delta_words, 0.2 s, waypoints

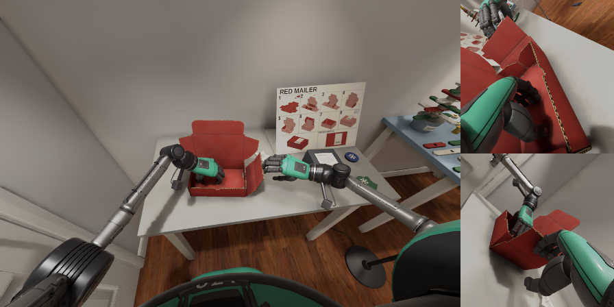R 155 524 360, -55 76 34, -78 -61 12, 47, tips 15 15 125, 21 77 126, 4 78 125, -12 78 122, -27 80 109. L -77 589 368, 0 99 11, -100 1 -8, 46, tips 15 -17 124, 21 -78 125, 4 -78 126, -13 -78 122, -27 -81 110. Base. Head -8 46. Camera 607, 1 75 66, 100 -1 0

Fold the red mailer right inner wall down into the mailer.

R left 35 up 13 away 8 tipaway 7 ccw 9 tipleft 4 open 1t500500500i500500500m500500500r500500500l500500500 L down 17 near 1 tipaway 0 open 2t500498499i500491501r500500500l500500500 B500500500
